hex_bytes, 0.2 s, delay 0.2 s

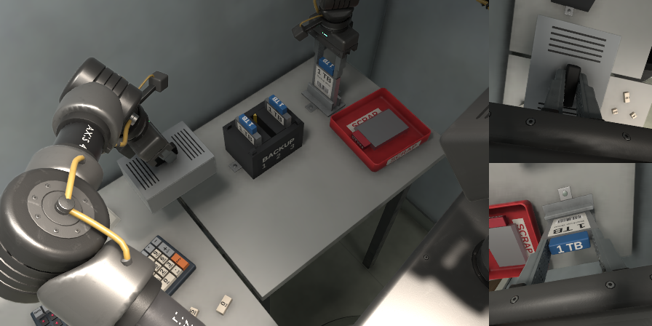R 157 845 819, 0 100 0, -61 0 79, 55. L -178 737 508, 27 94 21, 61 0 -79, 15. Camera 968, -4 84 55, 100 5 0

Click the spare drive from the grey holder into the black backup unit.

8008017D3800800800A97800800800800800800FFF
